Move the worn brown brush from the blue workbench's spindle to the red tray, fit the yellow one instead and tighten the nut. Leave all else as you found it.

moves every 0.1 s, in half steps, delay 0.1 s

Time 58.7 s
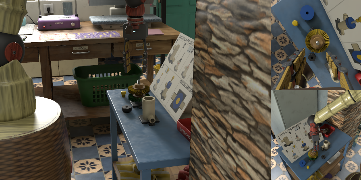C519 R498603617500600500597500474056e444471548

R463560441
R479586468
R491598487
R498588496
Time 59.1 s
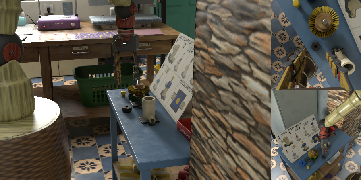C519 R491618607500600500597500474056e447475550

R498564496
R498540496
R498516496
hold
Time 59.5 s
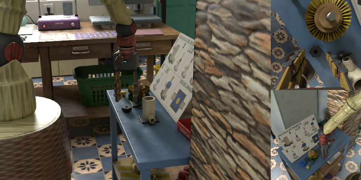C519 R491631607500600499597500474056e450481554

hold
hold
R498508498
R498520498
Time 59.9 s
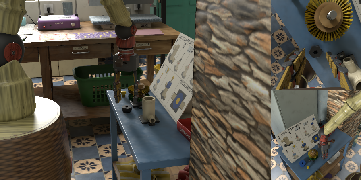C519 R491631607500600500597500474056e450481554

R498526498
R498524498
R498520498
R498514498
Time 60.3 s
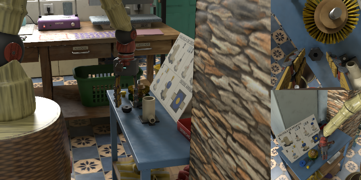C519 R491637607500600500597500474056e452485557

R498506498
hold
hold
R500496498500500500472
Re496512496
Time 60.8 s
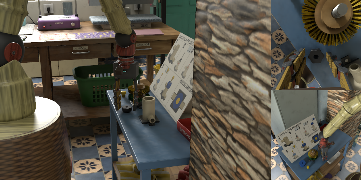C519 R491639607500600500597500474056e452485557

hold
hold
hold
hold
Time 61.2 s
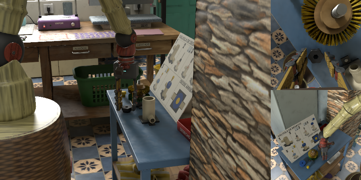C519 R491639607500600500597500474041e452486557

hold
hold
hold
hold
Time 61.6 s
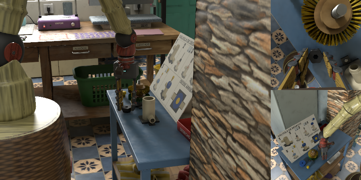C519 R491639607500600500597500474040e452486557

R498476498
R498452498
R498420498
R498402496
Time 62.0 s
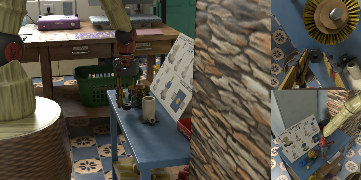C519 R491633607500600500597500474040e449481553

R500390498
R502388500
R509392515
R521404532
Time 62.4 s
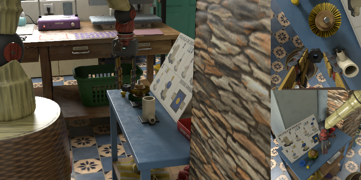C519 R491610607500600500597500474040e442470545

R537436559
R550474578
R548518574
R537548557
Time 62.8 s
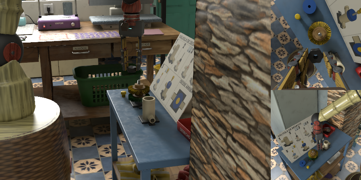C519 R500600620499600499597500474040e448475553

R518550531
R505536508
R498518496
hold
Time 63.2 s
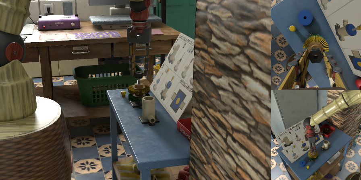C519 R504610626499600499597500474040e451480558

hold
hold
hold
hold
